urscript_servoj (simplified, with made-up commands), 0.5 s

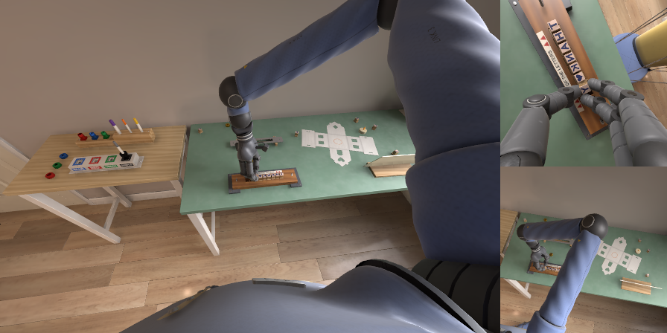R joints 107 20 -123 115 -69 16 30, 589 -92 850, -22 -16 -96, -85 51 11, 2, tips 0 -14 176, 15 16 178, -15 5 176. Torso joints 674. Base. Camera 132 -14 1483, 62 -8 -78, -14 -99 0
servoj([1.8622, 0.3513, -2.1459, 2.0009, -1.1988, 0.2855, 0.5181])
rq_move(251)
set_thumb([0.000, -0.014, 0.176])
set_index([0.015, 0.016, 0.178])
set_middle([-0.015, 0.005, 0.176])
set_torso([0.674])
set_base([0.000, 0.000, 0.0000])

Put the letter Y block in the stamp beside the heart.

servoj([1.8580, 0.3571, -2.1410, 1.9993, -1.1887, 0.2728, 0.5151])
rq_move(255)
set_thumb([0.000, -0.009, 0.174])
set_index([0.015, 0.006, 0.175])
set_base([0.000, 0.000, 0.0002])
